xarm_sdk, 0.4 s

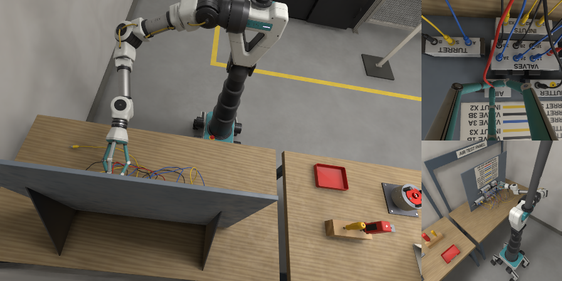R 672 -478 1042, 96 6 -27, 8 87 48, 4, tips 0 -6 199, 7 4 197, -9 6 197. Base. Camera 907 -191 1964, -45 7 -89, -10 99 13
arm.set_servo_cartesian([671.7, -478.1, 1041.9, 119.7, 56.5, 119.1])
arm.set_gripper_position(18)
arm.move_thumb(0.0, -5.5, 198.8)
arm.move_index(7.0, 4.3, 197.1)
arm.move_middle(-9.1, 6.0, 197.4)
base.move(0.0, 0.0, 0.0)

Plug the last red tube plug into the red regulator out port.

arm.set_servo_cartesian([673.9, -477.6, 1047.0, 120.1, 56.4, 119.4])
arm.set_gripper_position(29)
arm.move_thumb(0.0, 7.7, 194.4)
arm.move_index(-9.7, -5.6, 188.9)
arm.move_middle(7.8, -4.8, 189.4)
